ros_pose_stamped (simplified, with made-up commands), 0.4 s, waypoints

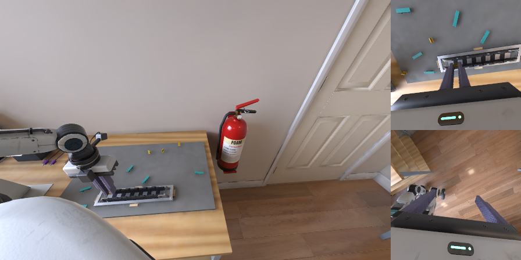R 341 -378 294, 0 0 -100, 0 -100 0, 128. L 212 464 66, 0 0 -100, 58 -81 1, 13. Base. Head 31 37. Camera 144 45 560, 68 42 -60, 52 -85 0
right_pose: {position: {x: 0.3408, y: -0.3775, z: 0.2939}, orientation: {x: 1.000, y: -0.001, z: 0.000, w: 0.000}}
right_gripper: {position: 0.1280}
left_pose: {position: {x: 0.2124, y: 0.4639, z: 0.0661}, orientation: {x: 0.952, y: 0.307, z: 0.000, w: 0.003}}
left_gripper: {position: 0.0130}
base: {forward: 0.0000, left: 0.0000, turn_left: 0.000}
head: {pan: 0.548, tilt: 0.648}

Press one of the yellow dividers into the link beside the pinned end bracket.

right_pose: {position: {x: 0.3407, y: -0.3775, z: 0.2939}, orientation: {x: 1.000, y: -0.001, z: 0.000, w: 0.000}}
left_pose: {position: {x: 0.2121, y: 0.4643, z: 0.0448}, orientation: {x: 0.952, y: 0.307, z: -0.001, w: -0.002}}
left_gripper: {position: 0.0000}
base: {forward: -0.0001, left: 0.0000, turn_left: 0.000}
